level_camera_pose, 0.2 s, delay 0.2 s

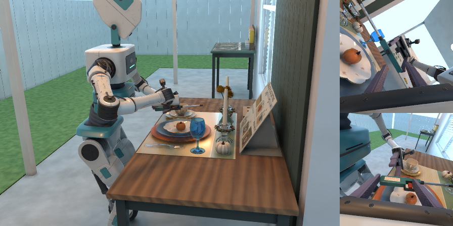R -40 516 1721, -6 46 89, 100 -2 8, 105. L -54 533 1778, -1 -11 -99, -35 -93 11, 60. Base. Camera 679, -1 31 95, 100 3 0
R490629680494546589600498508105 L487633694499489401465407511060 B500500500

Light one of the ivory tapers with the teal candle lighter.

R490629680494545589600498508095 L491632696496497400439421505060
